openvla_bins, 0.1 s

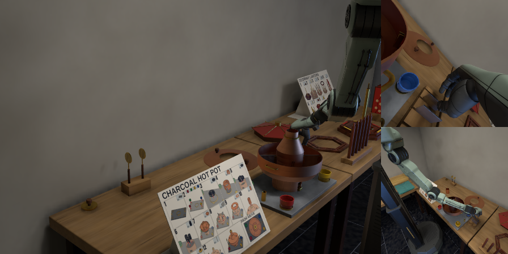R 527 83 2072, 6 85 53, -76 -31 58, 19, tips 19 37 148, 31 75 150, 8 76 150, -13 48 79. Base. Camera 872, 2 -94 -34

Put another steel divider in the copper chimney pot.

128 133 130 127 129 128 29 128 130 128 128 126 128 128 126 128 128 128 128 128 128 128
